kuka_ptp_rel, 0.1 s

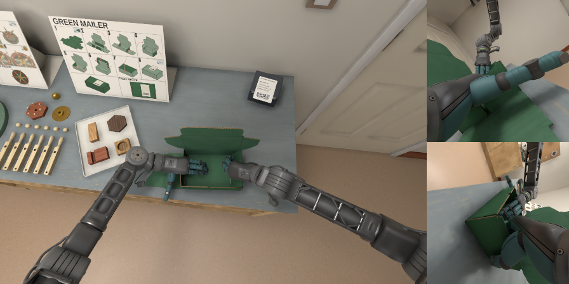R joints 20 47 -66 110 23 -30 -34, 425 -92 848, 58 -5 -81, 2 100 -5, 35, tips 15 27 124, 21 80 125, 4 74 126, -13 65 122. L joints 7 22 -26 76 93 -69 -101, 402 82 805, 1 -47 -88, 7 88 -47, 89, tips 122 -2 32, 17 -106 124, 5 -108 125, -12 -102 121. Torso joints 639. Base. Head 0 69. Camera 217 0 1617, 36 0 -93, 0 -100 0

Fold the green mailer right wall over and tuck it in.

R: PTP_REL {A1 -0.02, A2 0.26, A3 0.00, A4 0.11, A5 0.10, A6 0.14, A7 -0.02}
R: GRIP(30.8)
R: SET_thumb({thumb_x 0.0, thumb_y 1.0, thumb_z 0.0})
L: GRIP(73.8)
